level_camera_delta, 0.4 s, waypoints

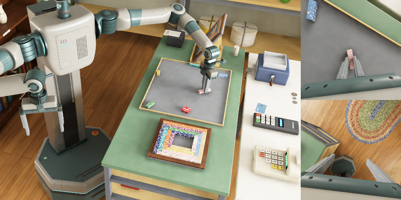R -396 1070 1054, -1 100 0, -98 0 -20, 128. L 389 1313 1681, 0 100 0, 37 0 -93, 18. Base. Camera 1341, 3 64 77, 100 -4 0

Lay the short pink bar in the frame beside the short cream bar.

R500500500500500500500 L510456479500507498482 B500500500
